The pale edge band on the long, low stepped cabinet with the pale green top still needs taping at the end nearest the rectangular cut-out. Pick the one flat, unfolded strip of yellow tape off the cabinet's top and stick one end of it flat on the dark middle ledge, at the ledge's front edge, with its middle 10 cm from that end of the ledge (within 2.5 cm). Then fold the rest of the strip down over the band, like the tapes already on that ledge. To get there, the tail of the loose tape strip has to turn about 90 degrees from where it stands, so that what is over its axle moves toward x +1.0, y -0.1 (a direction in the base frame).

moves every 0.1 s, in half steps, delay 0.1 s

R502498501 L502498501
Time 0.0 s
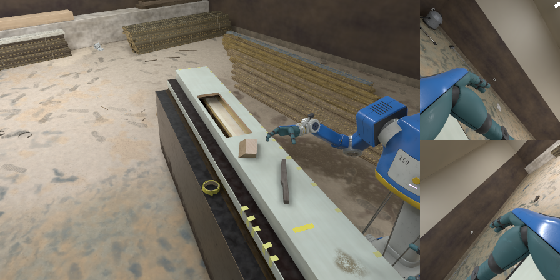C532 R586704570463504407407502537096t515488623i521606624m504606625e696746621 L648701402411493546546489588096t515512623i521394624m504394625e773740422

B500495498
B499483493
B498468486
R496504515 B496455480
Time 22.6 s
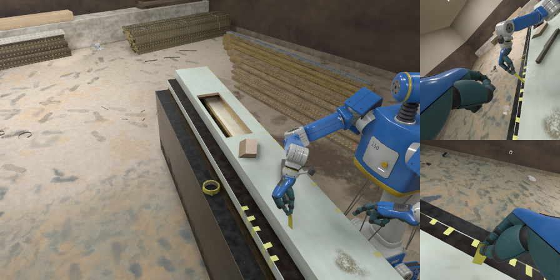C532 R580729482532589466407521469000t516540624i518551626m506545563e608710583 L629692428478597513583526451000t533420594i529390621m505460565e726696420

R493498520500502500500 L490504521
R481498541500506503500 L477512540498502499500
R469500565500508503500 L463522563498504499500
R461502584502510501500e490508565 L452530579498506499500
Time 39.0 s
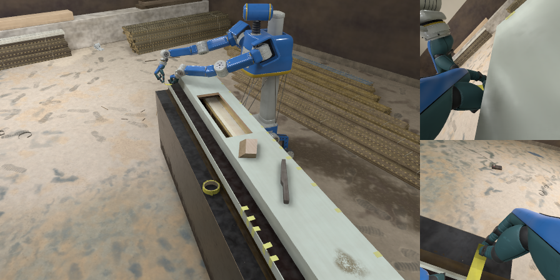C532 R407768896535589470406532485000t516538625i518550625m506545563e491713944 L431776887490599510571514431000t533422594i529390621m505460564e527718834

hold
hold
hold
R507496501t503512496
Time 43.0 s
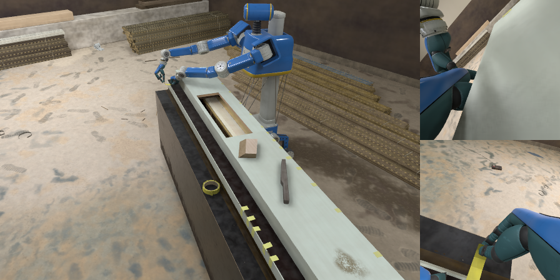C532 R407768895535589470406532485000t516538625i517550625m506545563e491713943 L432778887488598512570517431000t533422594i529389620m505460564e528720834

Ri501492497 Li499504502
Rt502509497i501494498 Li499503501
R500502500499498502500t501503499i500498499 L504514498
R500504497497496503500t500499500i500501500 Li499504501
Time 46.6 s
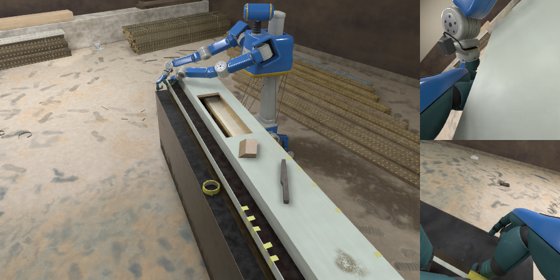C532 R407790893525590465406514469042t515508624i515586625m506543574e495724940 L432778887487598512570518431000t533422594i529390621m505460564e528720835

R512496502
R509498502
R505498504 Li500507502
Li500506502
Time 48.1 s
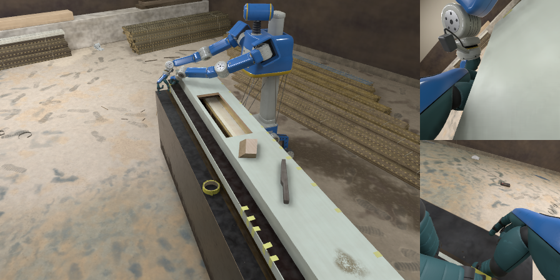C532 R408789894525591466406514468045t515505624i515586625m506543574e495724941 L431778887487598512570518431000t533422594i529390621m505460564e528720834

R492462494t500501500 L505500497i498507503e493486499
R498434499t500504500 L507484488494500495500
R502412501499500502500 L511466478492500494500i499507503
R512402507498500506500 L518440463492500494500
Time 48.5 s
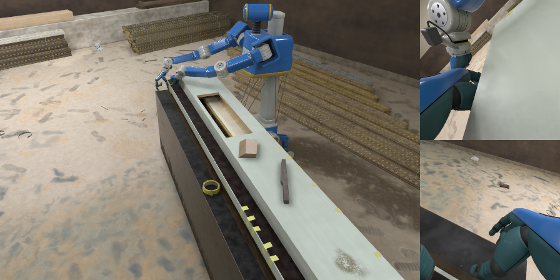C532 R406778893525591466406513468044t515506624i515586625m506543574e494722947 L432775885490599510571514431000t533422594i527396624m505460564e527718830

R524400512495500512500 L527418455494500495500i501498499
R533404520496500515500 L535410449i501494498
R536406520494498516500 L537412450
R534414518494498513500 L536418451i501496498
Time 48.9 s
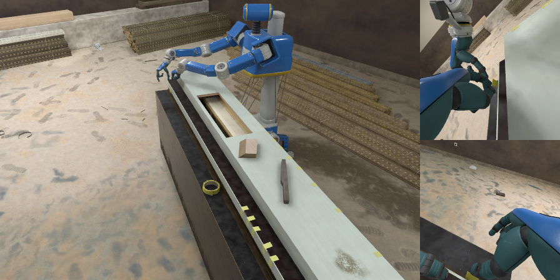C532 R410761896517592464405505468043t515507624i515586625m506543574e497723959 L437761877492599507571511430000t533422594i528393623m505460564e528715817

R530424517495500512500e516488553 L532428459
R522444511496500507500 L524448471
R515464507498500506500 L515468482
R507482504 L508484491
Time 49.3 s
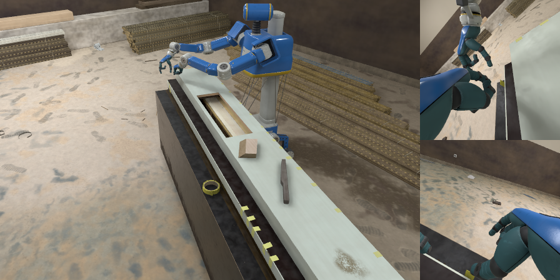C532 R415748899510591461405497468043t515507624i515586625m506543574e501722971 L443749870492599507571511430000t533422594i529390621m505460564e531711804

L504492495
hold
hold
hold
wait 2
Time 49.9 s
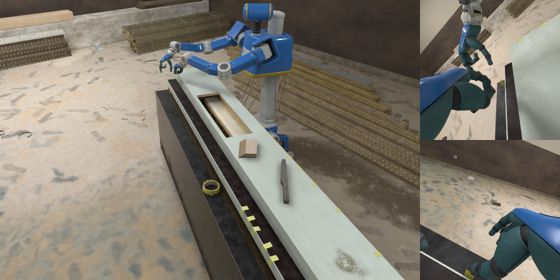C532 R415747900510591461405496468043t515507624i515586625m506543574e501722972 L443748869492599507571510430000t533422594i529390621m505460564e531711803

R504494498 L500498500
hold
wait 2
R498504496503500500500
R494514492506500500500
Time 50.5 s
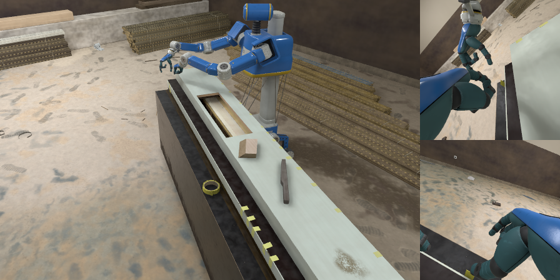C532 R416746899510591461405496468043t515507624i515586625m506543574e501722972 L443748869492599507571510430000t533422594i529390621m505460564e531711803

R485528487511500499500
R479542485514500499500
R476550482518500500500
R474554481518500500500
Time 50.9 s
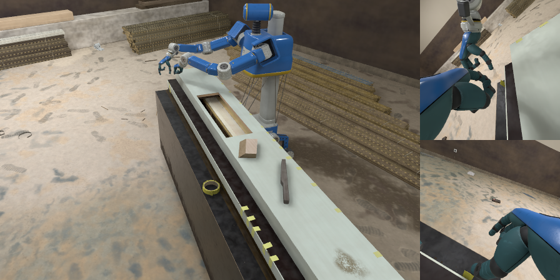C532 R412754897511594468405500468043t515507624i515586625m506543574e498721965 L443748869492599507571510430000t533422594i529390621m505460564e531711803

R471552481520500498500
R474554484518500500500
R489558488513500500500
R507556498
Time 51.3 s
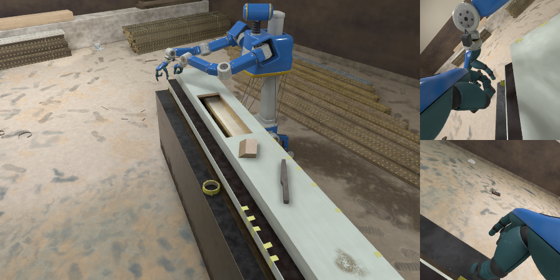C532 R406766894512597480405505468043t515507624i515586625m506543574e495721954 L443748869492599507571510430000t533422594i529390621m505460564e531711803

R526538509502500501500
R538518514
R537504512
R526500506
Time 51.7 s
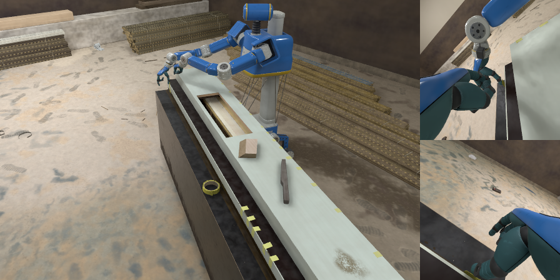C532 R411773896511598482405505468043t515507624i515586625m506543574e499726960 L443748869492599507571510430000t533422594i529390621m505460564e531711803

hold
R506498500
hold
hold
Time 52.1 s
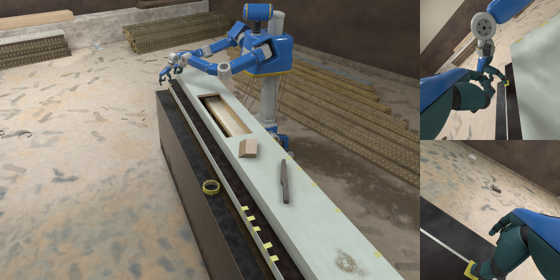C532 R413774897511598482405505468043t515507624i515586625m506543574e500726961 L443748869492599507571510430000t533422594i529390621m505460564e531711803

hold
R501500498
R501504498
R503506500
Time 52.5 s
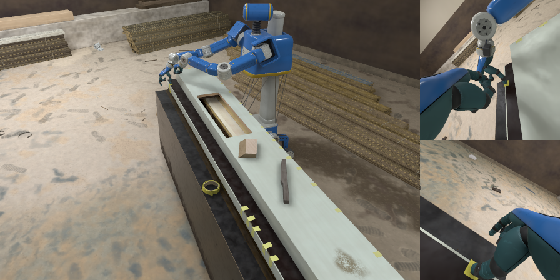C532 R413774897511598482405505468043t516507624i515586625m506543574e500726961 L443748869492599507571510430000t533422594i529390621m505460564e531711803

hold
Rt499502501
hold
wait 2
R502506501
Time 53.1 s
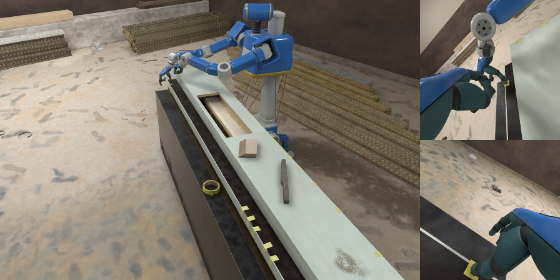C532 R413774897512598482405505468043t515507625i515586625m506543574e499726961 L443748869492599507571510430000t533422594i529390621m505460564e531711803

Rt499502500
R503506500502500501500
R503506500
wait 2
R502504501
R502502501t499502499
R502498501
R502492501t499503499
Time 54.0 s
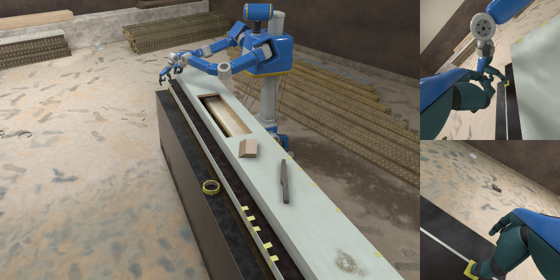C532 R413774897512598482405506468043t515507624i515586625m506543574e499726960 L443748869492599507571510430000t533422594i529390621m505460564e531711803

R502472501
R504450501497500500500t500500501
R506424505487500503500t500498501
R509408511477500502500
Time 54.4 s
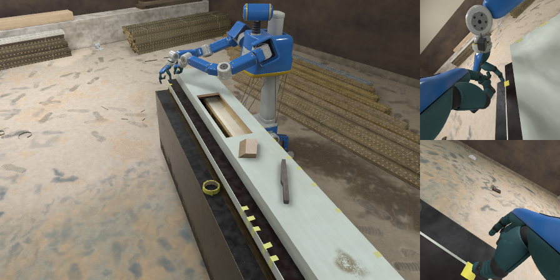C532 R413768897512597481405505468041t515509624i515586625m506543574e499725962 L443748869492599507571510430000t533422594i529390621m505460564e531711803

R511408515475500502500
R511420515475500502500
R508440509480500502500
R506462505486500501500
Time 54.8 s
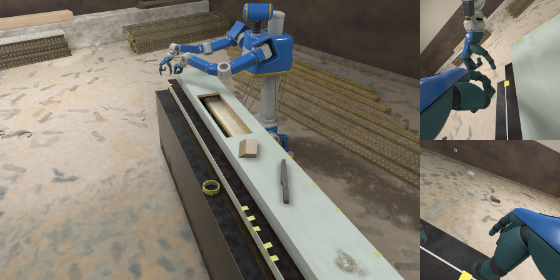C532 R415750899510592463405497468042t515508625i515586625m506543574e501723970 L443748869492599507571510430000t533422594i529390621m505460564e531711803

R504480501
hold
hold
hold
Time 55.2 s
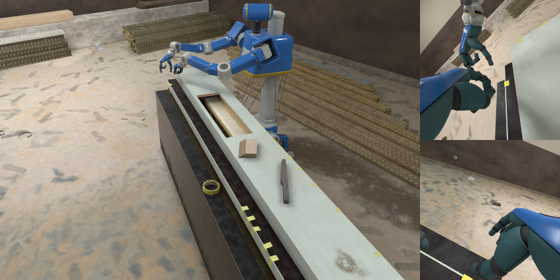C532 R415748900510591460405496468042t515508625i515586625m506543574e502723971 L443748869492599507571510430000t533422594i529390621m505460564e531711803

hold
hold
hold
hold
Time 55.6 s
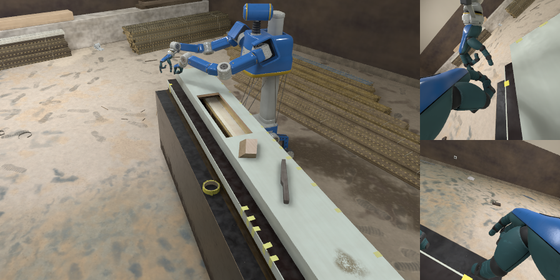C532 R415748900510591460405496468042t515508625i515586625m506543574e502723971 L443748869492599507571510430000t533422594i529390621m505460564e531711803

hold
hold
hold
hold
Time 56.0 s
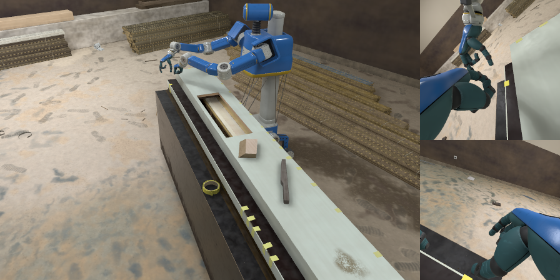C532 R415748900510591460405496468042t515508625i515586625m506543574e502723971 L443748869492599507571510430000t533422594i529390621m505460564e531711803

done
